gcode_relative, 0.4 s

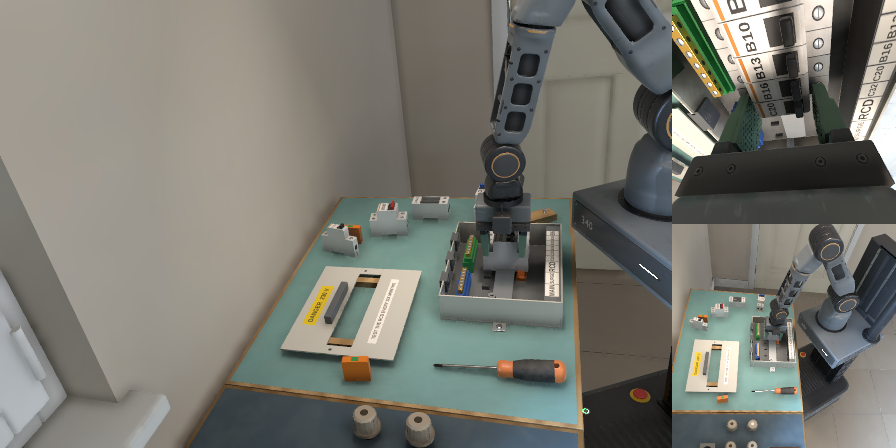R 324 -92 71, 0 -1 -100, -87 49 0, 54. Base. Camera 739 797 703, -10 -87 -49, -97 20 -16

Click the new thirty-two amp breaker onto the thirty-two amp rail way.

G91 G1 X-0.2 Y0.1 Z17.1
